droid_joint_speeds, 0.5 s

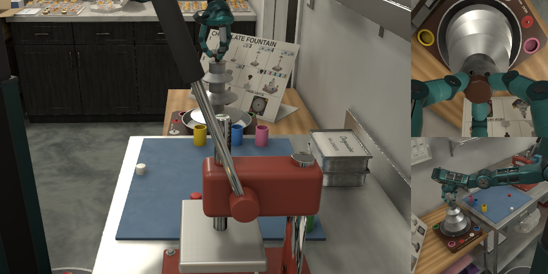R joints -62 72 28 -40 -112 -80, 404 478 1082, 0 0 -100, -66 75 0, 24, tips 0 -21 152, 17 10 152, -18 10 152. Torso joints 739. Base. Camera 916 -832 1458, -35 83 -43, 92 39 0

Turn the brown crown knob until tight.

[0.00, -0.01, 0.03, -0.01, 0.01, -0.06, 0.81, 0.000, -0.051, 0.022, 0.052, 0.031, 0.032, -0.052, 0.031, 0.032, 0.000, 0.000, 0.000, 0.000]
